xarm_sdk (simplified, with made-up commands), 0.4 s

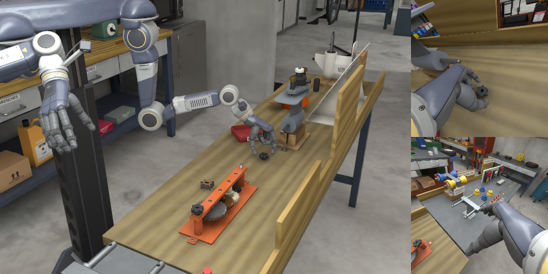R 443 -220 325, 40 24 -88, 64 -77 8, 96, tips 15 -12 123, 21 106 124, 4 106 125, -13 107 122, -28 104 102. L 451 442 33, 27 -21 -94, -60 -80 0, 31, tips 15 -15 124, 15 -78 125, 6 -43 74, -10 -40 66, -21 -39 60. Base. Camera 1270 -583 735, -66 60 -44, 68 73 -2
right.set_servo_cartesian([442.7, -220.0, 324.6, 174.6, -27.3, 42.3])
right.set_gripper_position(850)
right.move_thumb(15.0, -12.1, 123.1)
right.move_index(21.1, 105.7, 124.2)
right.move_middle(4.0, 106.3, 125.3)
right.move_ring(-12.5, 106.7, 121.6)
right.move_little(-28.1, 104.4, 102.2)
left.set_servo_cartesian([450.8, 441.6, 33.0, 179.8, -20.2, -37.0])
left.set_gripper_position(271)
left.move_thumb(15.4, -15.3, 124.2)
left.move_index(14.6, -78.4, 125.2)
left.move_middle(6.4, -43.5, 73.8)
left.move_ring(-9.8, -40.1, 65.9)
left.move_little(-21.5, -39.2, 59.7)
base.move(0.0, 0.0, 0.0)

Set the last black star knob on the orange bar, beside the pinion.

right.set_servo_cartesian([442.7, -219.9, 324.6, 174.6, -27.3, 42.3])
right.move_thumb(14.9, -12.0, 123.1)
right.move_index(21.1, 105.6, 124.3)
right.move_ring(-12.6, 106.7, 121.6)
left.set_servo_cartesian([450.4, 441.2, 21.5, 179.9, -20.2, -37.0])
left.set_gripper_position(272)
left.move_thumb(15.8, -14.7, 124.2)
left.move_index(14.7, -79.1, 124.9)
left.move_middle(6.4, -43.6, 73.2)
left.move_ring(-9.9, -40.1, 65.6)
left.move_little(-21.3, -39.2, 59.8)
base.move(-0.1, -0.2, 0.0)
